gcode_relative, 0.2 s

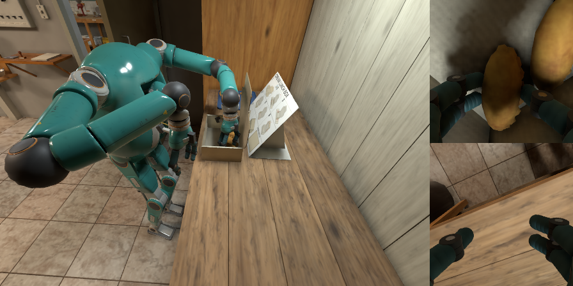R 348 -288 155, 0 0 -100, 17 99 0, 58, tips 0 -38 145, 12 37 147, -12 37 147. L 459 -15 32, 6 -5 -100, 55 84 -1, 36, tips 0 27 145, 12 -25 147, -12 -27 146. Base. Camera 542 -701 599, -17 76 -62, 97 23 2

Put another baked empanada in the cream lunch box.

T1 G91 G1 X0.0 Y0.0 Z0.0 A0.0 B0.0 C0.0 S58.6
T2 G91 G1 X0.3 Y-0.2 Z-11.0 A0.0 B0.0 C0.0 S21.2
T2 M100 (thumb) 0.0 0.9 0.1
T2 M100 (middle) 0.0 -1.4 -0.2
